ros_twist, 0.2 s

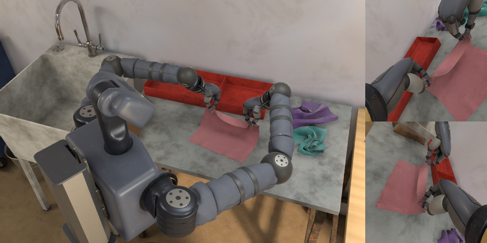R 616 14 109, 0 -2 -100, -3 100 -2, 0, tips 16 41 123, 18 55 124, 6 45 62, -10 43 56, -22 42 51. L 560 183 113, -1 0 -100, -100 4 1, 0, tips 15 -40 123, 16 -55 124, 6 -45 63, -10 -43 56, -22 -42 51. Base. Camera -229 -694 1141, 43 59 -68, 77 -63 -6

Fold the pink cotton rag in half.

right_twist: {linear: {x: 0.034, y: 0.014, z: -0.047}, angular: {x: 0.00, y: 0.02, z: -0.07}}
right_gripper: {position: 0.000}
right_thumb: {thumb_x: 0.000, thumb_y: 0.000, thumb_z: 0.000}
right_index: {index_x: 0.000, index_y: 0.000, index_z: 0.000}
right_middle: {middle_x: 0.000, middle_y: 0.000, middle_z: 0.000}
right_ring: {ring_x: 0.000, ring_y: 0.000, ring_z: 0.000}
right_little: {little_x: 0.000, little_y: 0.000, little_z: 0.000}
left_twist: {linear: {x: 0.035, y: 0.014, z: -0.049}, angular: {x: 0.03, y: -0.02, z: -0.11}}
left_gripper: {position: 0.000}
left_thumb: {thumb_x: 0.000, thumb_y: 0.000, thumb_z: 0.000}
left_index: {index_x: 0.000, index_y: 0.000, index_z: 0.000}
left_middle: {middle_x: 0.000, middle_y: 0.000, middle_z: 0.000}
left_ring: {ring_x: 0.000, ring_y: 0.000, ring_z: 0.000}
left_little: {little_x: 0.000, little_y: 0.000, little_z: 0.000}
cmd_vel: {linear: {x: 0.000, y: 0.000}, angular: {z: 0.00}}
